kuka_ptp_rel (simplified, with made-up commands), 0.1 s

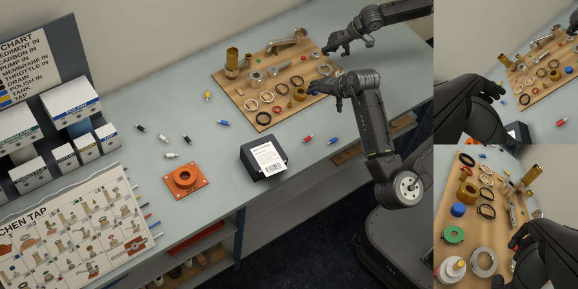R joints 83 6 -98 64 79 -43 13, 607 94 85, 0 0 -100, 66 76 0, 27, tips 13 12 91, 13 65 92, 5 37 63, -9 34 56, -18 33 50. L joints -64 80 92 125 86 -81 25, 394 410 301, 0 0 -100, -100 0 0, 81, tips 13 10 103, 18 -89 104, 3 -90 105, -11 -90 102, -24 -88 86. Torso joints 702. Base. Camera -168 1319 1597, 42 -36 -83, -65 -76 1

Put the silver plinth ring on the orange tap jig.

R: PTP_REL {A1 -0.35, A2 -0.34, A3 -0.73, A4 -0.72, A5 0.26, A6 0.86, A7 -0.20}
R: GRIP(17.2)
R: SET_index({index_x 0.5, index_y -1.6, index_z 0.1})
